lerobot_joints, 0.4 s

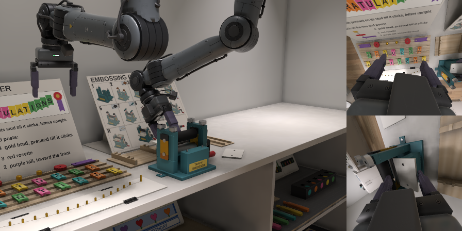R joints 1 -10 -17 66 11 -106 -80, 253 -65 98, -61 0 -79, 79 -1 -61, 71. L joints -9 0 1 112 -2 -97 -15, 400 246 253, 10 0 -99, -29 -96 -3, 94. Torso joints 786. Base. Camera -635 790 413, 70 -69 -20, -70 -71 1
{"right_j1.pos": 0.6, "right_j2.pos": -10.5, "right_j3.pos": -17.3, "right_j4.pos": 66.0, "right_j5.pos": 10.9, "right_j6.pos": -105.9, "right_j7.pos": -80.2, "right_grip.pos": 75, "left_j1.pos": -8.7, "left_j2.pos": -0.4, "left_j3.pos": 0.7, "left_j4.pos": 111.9, "left_j5.pos": -2.4, "left_j6.pos": -97.2, "left_j7.pos": -15.2, "left_grip.pos": 100, "t1.pos": 785.6, "forward.pos": 0.0, "left.pos": 0.0, "turn_left.pos": 0.0}

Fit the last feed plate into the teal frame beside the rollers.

{"right_j1.pos": 1.9, "right_j2.pos": -10.7, "right_j3.pos": -16.9, "right_j4.pos": 66.2, "right_j5.pos": 10.6, "right_j6.pos": -107.2, "right_j7.pos": -80.2, "right_grip.pos": 75, "left_j1.pos": -8.7, "left_j2.pos": -0.4, "left_j3.pos": 0.7, "left_j4.pos": 111.8, "left_j5.pos": -2.4, "left_j6.pos": -97.2, "left_j7.pos": -15.2, "left_grip.pos": 100, "t1.pos": 785.6, "forward.pos": 0.0, "left.pos": 0.0, "turn_left.pos": 0.0}
